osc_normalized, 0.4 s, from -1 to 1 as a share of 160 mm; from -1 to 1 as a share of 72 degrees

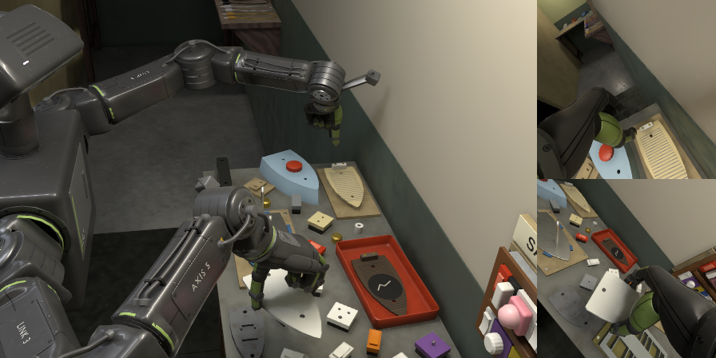R 417 -225 153, 0 0 -100, 94 34 0, 77, tips 15 -1 124, 24 92 126, 6 91 125, -10 43 56, -22 42 51. L 637 306 114, 21 -2 -98, -2 -100 2, 11, tips 15 -29 124, 15 -65 125, 6 -43 74, -10 -41 66, -22 -39 60. Base. Camera 271 -856 782, 15 82 -55, 99 -16 3

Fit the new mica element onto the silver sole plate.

[0.000, 0.000, 0.000, 0.000, 0.000, 0.000, -0.30, 0.000, 0.000, 0.000, 0.000, 0.000, 0.000, 0.000, 0.000, 0.000, 0.000, 0.000, 0.000, 0.000, 0.000, 0.000, 0.001, 0.023, -0.291, 0.003, 0.008, -0.001, 0.78, 0.000, 0.000, 0.000, 0.000, 0.000, 0.000, 0.000, 0.000, 0.000, 0.000, 0.000, 0.000, 0.000, 0.000, 0.000, 0.000, 0.000, 0.000]
